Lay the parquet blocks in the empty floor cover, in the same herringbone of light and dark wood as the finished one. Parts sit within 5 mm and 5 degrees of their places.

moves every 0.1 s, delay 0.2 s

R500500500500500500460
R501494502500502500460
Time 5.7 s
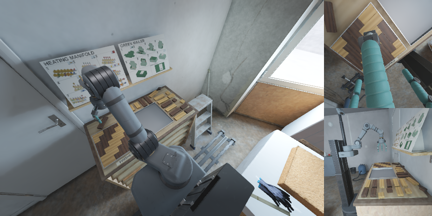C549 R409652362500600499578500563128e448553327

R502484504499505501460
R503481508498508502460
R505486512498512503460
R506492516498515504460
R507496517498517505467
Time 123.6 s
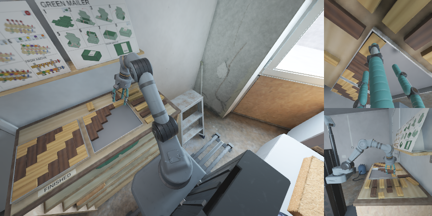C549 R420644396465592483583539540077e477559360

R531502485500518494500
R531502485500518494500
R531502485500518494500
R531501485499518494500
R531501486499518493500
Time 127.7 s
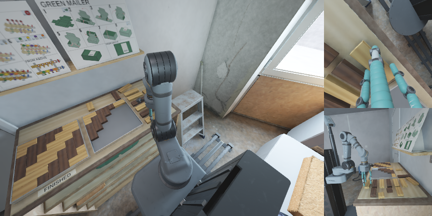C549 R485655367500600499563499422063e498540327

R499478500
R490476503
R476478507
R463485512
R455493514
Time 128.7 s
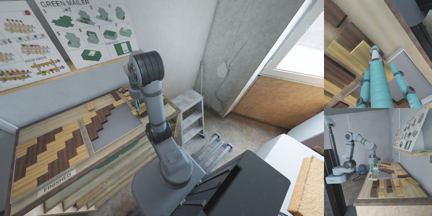C549 R460642374501600499563499422063e486542330

R452500516
R452500516
R451501515
R454503514
R460506513
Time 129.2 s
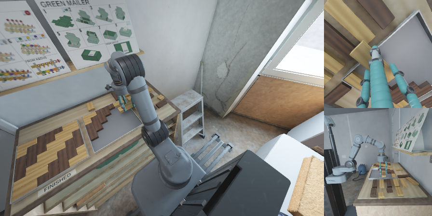C549 R434642382501600499563499422063e469549340

R470508510
R481510507
R491508504
R497504502
hold
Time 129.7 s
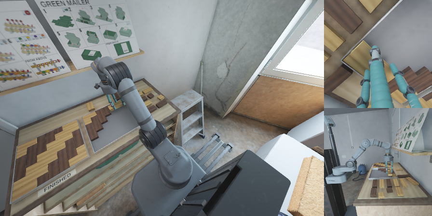C549 R415646388501600499563499422063e455559347

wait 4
R501499500
hold
hold
hold
R502502499501501499500
R505505498501501497500
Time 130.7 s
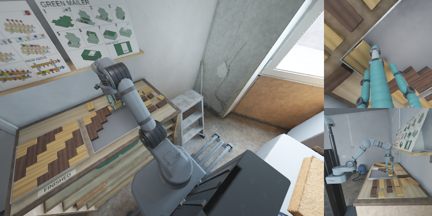C549 R415647388500600500563500422063e454559347

R504507498501500497500
R501507499501500498500
R499504499501500499500
R498502499
R498502499
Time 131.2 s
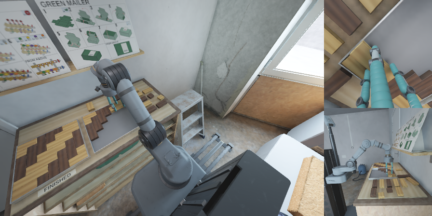C549 R416650388504600501562499422063e453560346

R499503500500500501500
R500503501499500502500
R500503502498500502500
R499504504498500502500
R499505504499500502511
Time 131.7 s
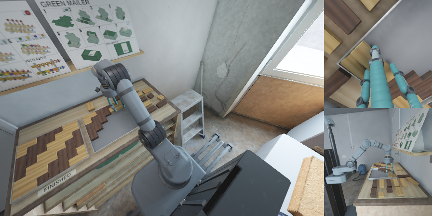C549 R416651388502600501562499422063e453560347

hold
R500502501
hold
hold
hold
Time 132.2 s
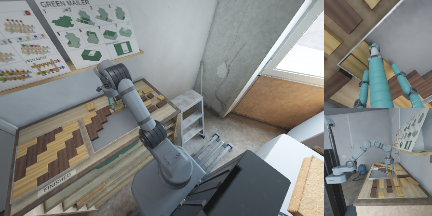C549 R415653389500600499562499422074e454561348

R500496500499500500503
R501491502
R506487508500500500500
R512487514
R518489522
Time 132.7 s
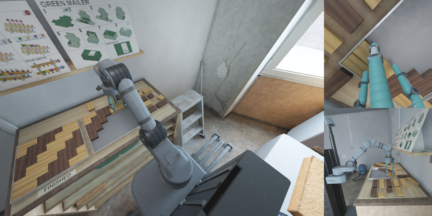C549 R415651389500600499562499422077e454561349

R523493528500501500500
R526497533
R529500536501501500500
R530502538501501500500
R529502537
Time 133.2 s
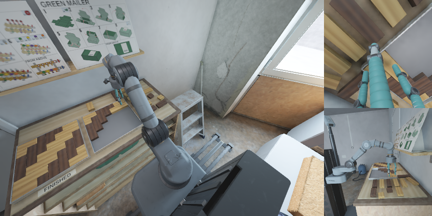C549 R426646403500600499561499421077e460563356

R526505533500501500500
R521508527
R514510518
R507510510
R502507504
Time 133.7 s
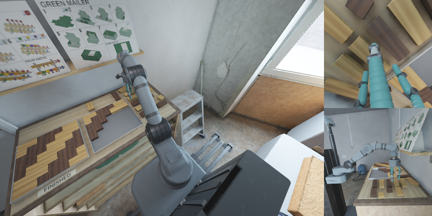C549 R440649421500600499560499420077e467571368

R501502502
hold
hold
R500504499
R501508498
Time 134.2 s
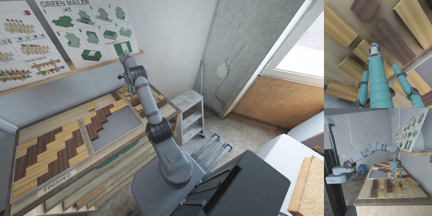C549 R441651422500600499560500420077e468574370

R501509498499500499500
R500507499
R499505500500500500500
R499503500
hold
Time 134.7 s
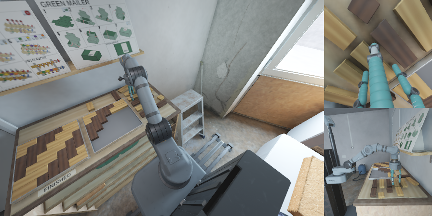C549 R441655422501600499560498420077e468574371

hold
R500500500500500500477
hold
hold
hold
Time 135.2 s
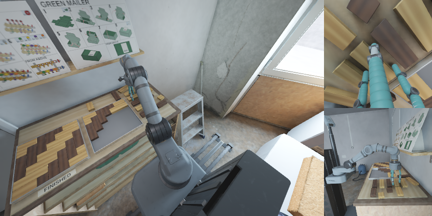C549 R441655422500600499560499420074e468574370

hold
hold
hold
R500495500
R500488500
R499479499
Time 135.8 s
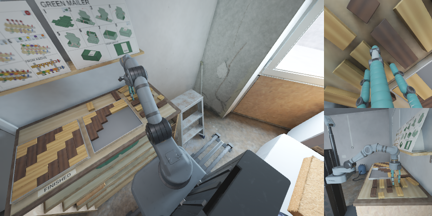C549 R441655422500600499560499420063e468574370

R497475494
R490476482
R482481469
R475489458500499500500
R473496453
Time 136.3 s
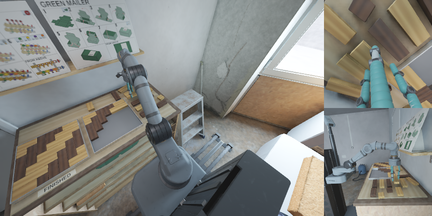C549 R439645419500600499560499420063e467570367

R472500452500499500500
R472500452
R472500452
R473501454500499500500
R476504458e491491477
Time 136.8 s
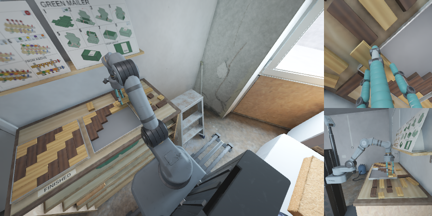C549 R427642397500600500561500421063e461557349

R480507465
R486510476
R491511486
R496507494
hold
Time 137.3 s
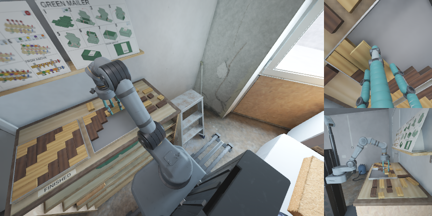C549 R415645375500600500562500422063e456553337

R501500500
hold
hold
R502502500
R504505500499500499500
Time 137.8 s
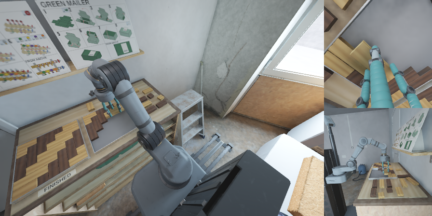C549 R413647373500600500562500421063e455553337

R503508500
R501509500
R498508500
R497506500
R497505501
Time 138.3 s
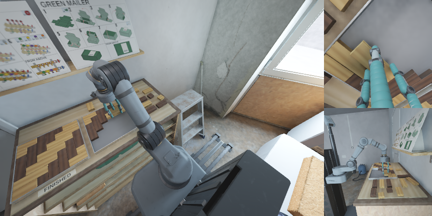C549 R415650373501600499562499421063e455554338

R498504501500500501511
hold
hold
hold
hold
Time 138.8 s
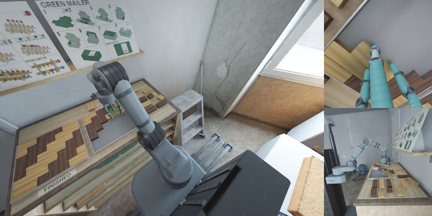C549 R413652373500600499562499421066e454554339

hold
R500496500500499499528
R500490502500499500500
R501486509502497501500
R504485519504494503500
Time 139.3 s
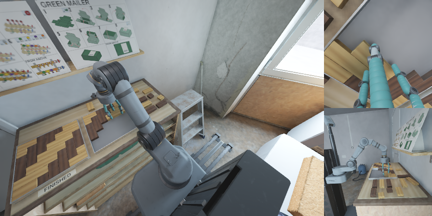C549 R413652373500600499562499422075e454554338

R505488527505491505500
R506492533506489506500
R506495538507487507500
R506496541507486508500
R507497542507486508500
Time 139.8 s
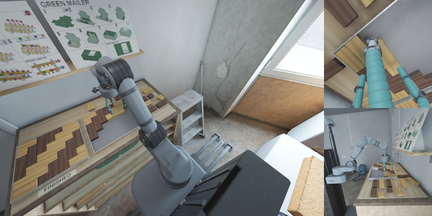C549 R415646384493600506571509431103e460553340

R507497542507487509500
R507497542507487510500
R507497542506486510500
R507498542505486510500
R507498543505486510500
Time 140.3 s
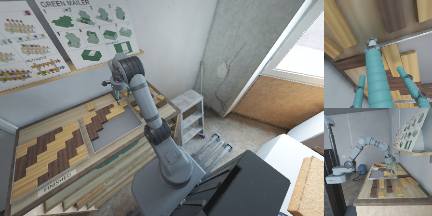C549 R418644406475596514583528453103e469554351

R507498542504486511500
R507499541504486511500
R506503538503488510500
R505506532502490509500
R503509523501493507500
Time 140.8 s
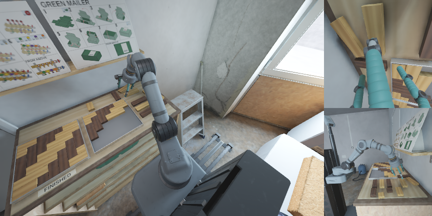C549 R422643428455588512586547478103e480564368

R502510514501496505500
R500507506501498502500
hold
hold
hold
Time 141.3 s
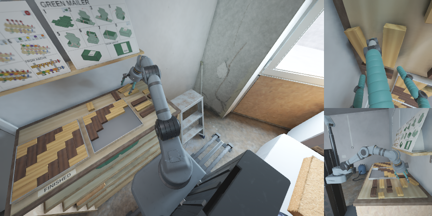C549 R423647439445583507582556489103e484577379

R499504500
R498508499499500500500
R498513499
R499515500
R500511500
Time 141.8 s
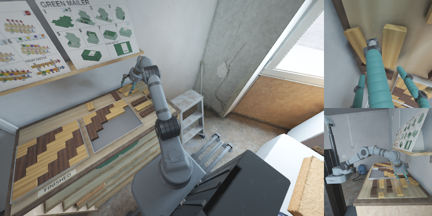C549 R423649439445583507582556489103e484578379

R501505500500500500460
R504501497500500500460
R507500495500500500460
R509499494500500500460
R509499494500500500461
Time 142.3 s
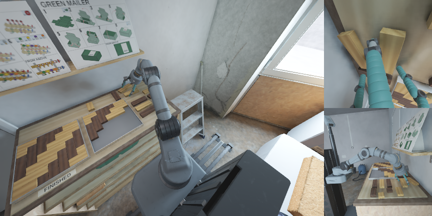C549 R423654438445583506582556489097e484579380

R508500494
R508501494
R509502494
R508502494
hold
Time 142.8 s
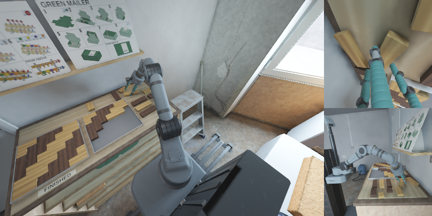C549 R427653436444583507582556490063e487573377

R501502499500499499500
R500501499499492499503
R499501499499486500500
R500501500500490500500
R500501500500496500500
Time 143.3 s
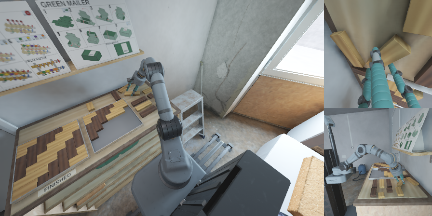C549 R430653434445583504583555493055e489573378

hold
R500500500500500500492
R500500501
hold
hold
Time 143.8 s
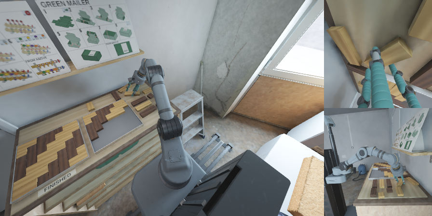C549 R430653434445583498583555501058e489577380

R499498500500500501489
R500494500
R500488499500500500500
R500480498
R498475494500499500500
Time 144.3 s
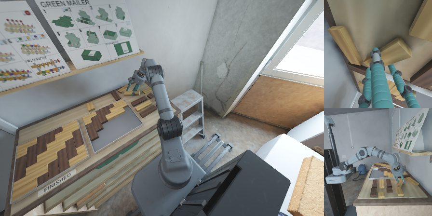C549 R429652434444583498583556501053e489577380

R495477481500495500500
R490482467500491500500
R486489455500489500500
R485496449500487500500
R485500448500486499500
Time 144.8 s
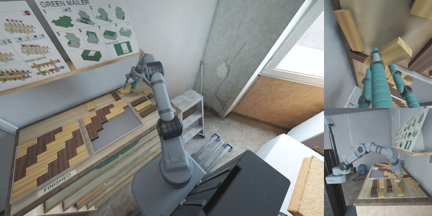C549 R427642426444583495583556506053e488569375

R485500448499487499500
R485500448499487500500
R485500447499486500500
R485500448499486500500
R484500448499486500500
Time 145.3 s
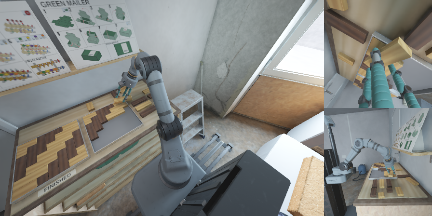C549 R420641398447583483579556526053e485558362

R485501448500486500500e493493482
R486501449500487500500
R488504455499489500500
R489507462499490500500
R491511474499493500500
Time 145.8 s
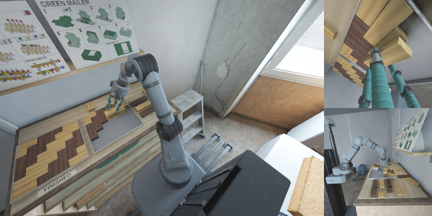C549 R412641371453583471570556545053e481553352

R496511485500496500500
R499507493
hold
hold
hold
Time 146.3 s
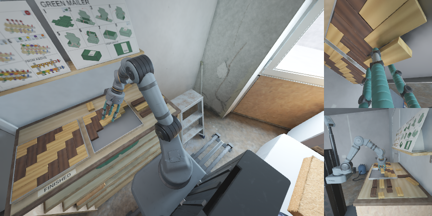C549 R409645358456583466565556552053e477552349

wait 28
R502502499499504499500
R504504498499507499500
R503505498500506500500
R501505499
R498505501
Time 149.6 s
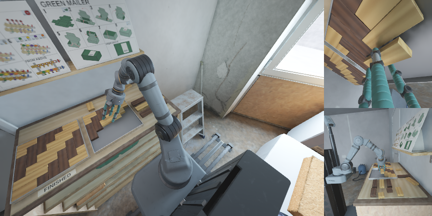C549 R410646358455583467568556548053e478552348

R496504501
R496503501
R498502500500500500510
R499501500500500500509
hold
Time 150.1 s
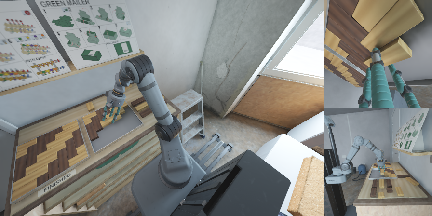C549 R409649358454583468569556546053e477552348

hold
hold
hold
R501495501500500500516
R502490501500501499500
R506486504501505498500
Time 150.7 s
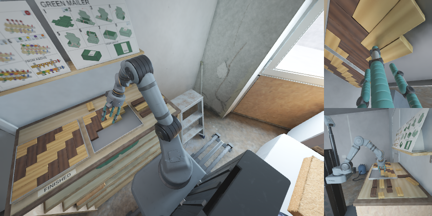C549 R408649358454583468569556546062e477553348

R510486506502508497500
R515491509502511496500
R518496511502514496500
R521499513502516495500
R522500514502517494500
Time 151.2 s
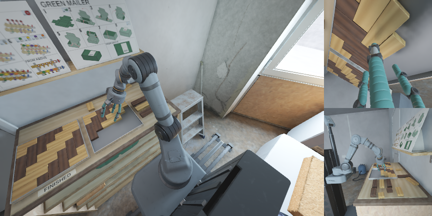C549 R412643360455585474574552541078e482548344

R522501514502517493500
R522502514502517492500
R522502514501517492500
R522501514501517493500
R523501515501517493500
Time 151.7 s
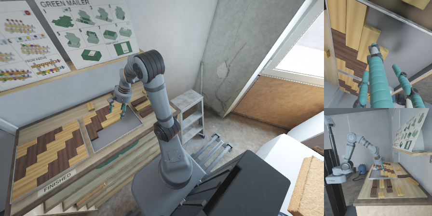C549 R424643368459591492590541516078e488544337

R522501514500517493500
R522502514499517493500
R522502515499517492500
R523502515498517492500
R522501515498517493500
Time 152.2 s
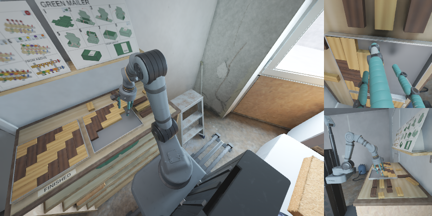C549 R436644376470595504594530486078e489542334

R522501516498518493500
R522502515498518493500
R522502515497517494500
R522502515497517494500
R523502516496517494500
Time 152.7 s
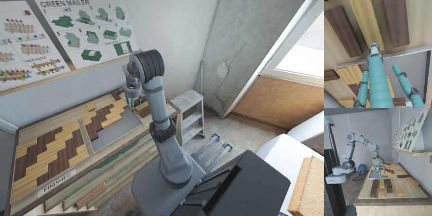C549 R448645384485599507588516455078e487543336

R521503516496517494500
R519506514496515495500
R517510511497512496500
R512512508498509497500
R507512506499506498500
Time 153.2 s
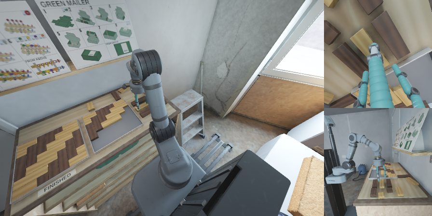C549 R459646392497600502571504429078e486546344

R503508503
hold
hold
hold
R500504499499500500500
